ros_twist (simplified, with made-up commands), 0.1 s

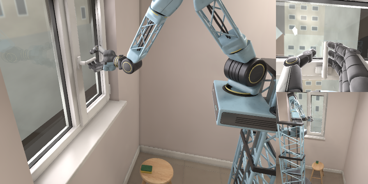R 861 -22 1481, 95 -32 -2, -2 1 -100, 37, tips 0 -31 176, 30 23 177, 0 29 178, -30 27 178. Camera 305 1012 1773, 24 -88 -41, -96 -27 0

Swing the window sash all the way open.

twist: {linear: {x: 0.013, y: -0.012, z: -0.073}, angular: {x: 0.00, y: 0.00, z: 0.00}}
gripper: {position: 0.010}
thumb: {thumb_x: 0.000, thumb_y: 0.000, thumb_z: 0.000}
index: {index_x: 0.000, index_y: 0.010, index_z: 0.000}
middle: {middle_x: 0.000, middle_y: 0.000, middle_z: 0.000}
ring: {ring_x: 0.000, ring_y: 0.000, ring_z: 0.000}
